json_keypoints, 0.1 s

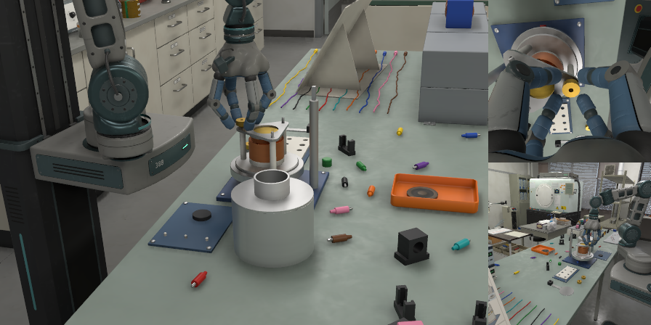R 369 10 150, 0 0 -100, -75 66 0, 37, tips 0 -28 157, 28 0 157, 0 28 157, -28 0 157. Base. Camera 904 -1099 567, -40 83 -39, 91 42 -4
{"arm": {"points": [369.3, 10.4, 269.6, 390.6, -8.6, 149.6, 347.6, 28.9, 149.6], "thumb": [0.0, -27.9, 157.0], "index": [27.9, 0.0, 157.4], "middle": [0.0, 28.1, 157.3], "ring": [-28.1, 0.0, 157.2]}, "base": [0.0, 0.0, 0.000]}

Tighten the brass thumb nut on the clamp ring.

{"arm": {"points": [369.4, 10.3, 270.5, 393.7, 5.0, 150.5, 345.0, 15.1, 150.5], "thumb": [0.0, -22.9, 157.0], "index": [21.9, 0.0, 157.4], "middle": [0.0, 22.1, 157.3], "ring": [-23.2, 0.0, 157.2]}, "base": [0.2, 0.0, 0.000]}
